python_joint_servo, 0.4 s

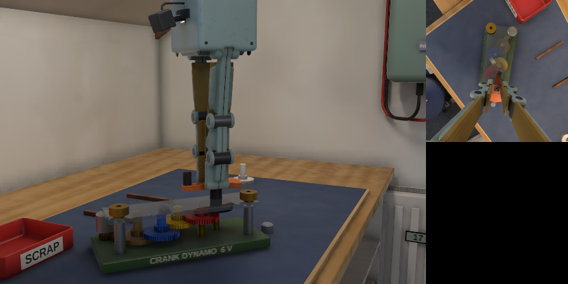R joints 11 48 92 0 40 121, 862 -156 114, 0 0 -100, 75 -66 0, 21. Torso joints 153. Camera 570 426 259, 44 -88 -16, -89 -45 0
arm.servo_j([0.185, 0.834, 1.612, -0.001, 0.699, 2.106])
arm.gripper.move(0.021)
torso.move(0.153)

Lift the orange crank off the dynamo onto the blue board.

arm.servo_j([0.184, 0.801, 1.604, -0.001, 0.739, 2.107])
arm.gripper.move(0.012)
